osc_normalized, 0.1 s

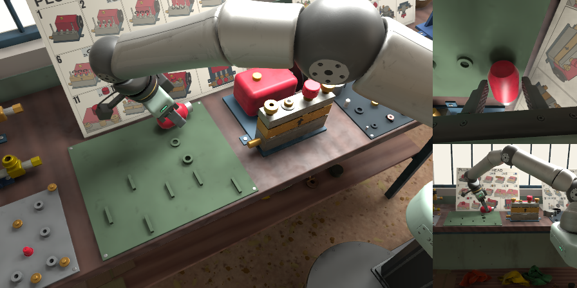R 432 -503 29, -43 -8 -90, 19 -98 0, 52. Camera 587 5 621, -28 -53 -80, -89 45 1

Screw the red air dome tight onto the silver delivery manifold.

[0.000, 0.000, 0.000, 0.000, 0.000, 0.000, 0.32]
